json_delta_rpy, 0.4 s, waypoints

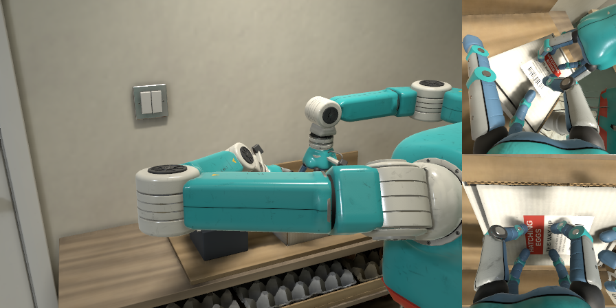R 449 50 955, 3 0 -100, 79 62 2, 52, tips 0 -32 123, 33 0 123, 0 33 123, -31 0 123. L 448 142 975, 14 -81 -57, 10 -56 82, 20, tips 0 17 124, 94 0 110, 0 -17 124, -96 0 109. Camera -304 722 1387, 83 -46 -31, -49 -87 -3

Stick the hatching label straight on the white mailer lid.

{"right": {"position": {"x": 0.9, "y": 0.0, "z": 6.6}, "rotation": {"roll": -0.2, "pitch": 0.6, "yaw": -0.2}, "grip": 0.43, "thumb": {"thumb_x": 0.0, "thumb_y": -0.6, "thumb_z": 0.0}, "index": {"index_x": -0.3, "index_y": 0.0, "index_z": 0.0}, "middle": {"middle_x": 0.0, "middle_y": 1.1, "middle_z": 0.5}, "ring": {"ring_x": -7.0, "ring_y": 0.0, "ring_z": 1.0}}, "left": {"position": {"x": -10.8, "y": 63.9, "z": 50.4}, "rotation": {"roll": -0.1, "pitch": 0.1, "yaw": 0.0}, "thumb": {"thumb_x": 0.0, "thumb_y": 0.1, "thumb_z": 0.0}, "index": {"index_x": 2.4, "index_y": 0.0, "index_z": -2.3}, "middle": {"middle_x": 0.0, "middle_y": 0.0, "middle_z": -0.6}, "ring": {"ring_x": -0.1, "ring_y": 0.0, "ring_z": -0.1}}}
